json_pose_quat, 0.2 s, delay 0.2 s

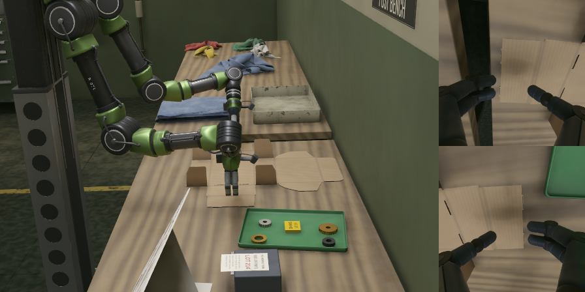R 531 -235 52, 0 10 -100, -1 -100 -10, 46, tips 0 -32 130, 12 31 131, -12 31 130. L 537 301 53, 0 -10 -99, -1 -99 10, 47, tips 0 32 130, 12 -31 131, -12 -32 130. Base. Camera 572 -1882 819, -4 94 -35, 100 3 -5
{"right": {"position": [0.531, -0.235, 0.052], "rotation": [0.049, -0.999, 0.004, 0.002], "gripper": 0.046, "thumb": [0.000, -0.032, 0.130], "index": [0.012, 0.031, 0.131], "middle": [-0.012, 0.031, 0.130]}, "left": {"position": [0.537, 0.301, 0.053], "rotation": [0.051, 0.999, -0.005, -0.002], "gripper": 0.047, "thumb": [0.000, 0.032, 0.130], "index": [0.012, -0.031, 0.131], "middle": [-0.012, -0.032, 0.130]}, "base": [0.000, 0.000, 0.000]}

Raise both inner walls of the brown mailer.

{"right": {"position": [0.532, -0.239, 0.052], "rotation": [0.045, -0.999, 0.004, -0.001], "index": [0.012, 0.030, 0.131], "middle": [-0.012, 0.032, 0.130]}, "left": {"position": [0.539, 0.305, 0.053], "rotation": [0.044, 0.999, -0.006, 0.000], "index": [0.012, -0.031, 0.130], "middle": [-0.012, -0.031, 0.130]}}
